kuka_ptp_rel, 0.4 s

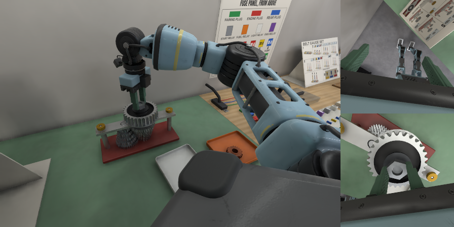R joints 128 58 -94 87 -84 98 -163, 535 -400 186, 1 0 -100, 21 -98 1, 35. L joints 5 144 44 95 141 -95 37, 425 261 398, 0 0 -100, 0 -100 0, 110. Torso joints 427. Base. Head -54 36. Camera 155 -71 493, 48 -65 -58, -81 -59 0

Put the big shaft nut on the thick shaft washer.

R: PTP_REL {A1 0.45, A2 -0.13, A3 -0.51, A4 -0.01, A5 0.15, A6 0.03, A7 28.50}
R: GRIP(0.5)
L: PTP_REL {A1 0.10, A2 -0.01, A3 0.03, A4 -0.05, A5 0.02, A6 -0.09, A7 -0.01}
